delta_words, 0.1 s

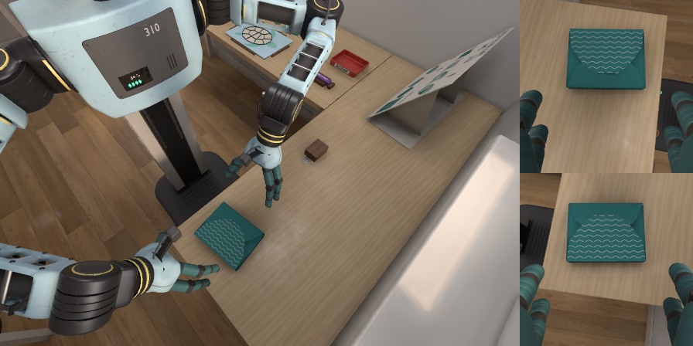R -155 532 92, 29 88 37, 79 -1 -62, 112, tips 19 -64 131, 19 64 131, -19 65 132, -19 -65 131. L -18 532 266, -29 88 -37, -79 0 62, 112, tips 19 66 131, 19 -66 131, -19 -66 131, -19 66 131. Base. Camera 694, 0 87 49, 100 0 0

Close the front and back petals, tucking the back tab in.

R left 1 up 4 near 2 tipaway 0t500498500i500501500m500501500r500499500 L right 1 up 3 tipaway 0t500500500i500500501m500500500r500500500 B500500500
